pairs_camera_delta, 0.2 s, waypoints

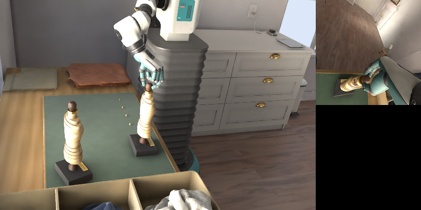R -27 -78 1228, -12 87 48, 97 20 -12, 20, tips 15 24 125, 24 58 126, 7 60 126, -10 41 66, -22 39 59. Base. Camera 822, 11 -87 -47

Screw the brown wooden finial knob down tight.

position x=-1 y=+0 z=+0 rotation rx=-2.2 ry=+18.4 rz=+9.9 grip=-17 thumb thumb_x=+2 thumb_y=+22 thumb_z=-6 index index_x=-2 index_y=-10 index_z=-5 middle middle_x=-1 middle_y=-11 middle_z=-5 ring ring_x=+0 ring_y=+0 ring_z=-3 little little_x=+1 little_y=+0 little_z=-2 | base forward=+0 left=+1 turn_left=+0.0
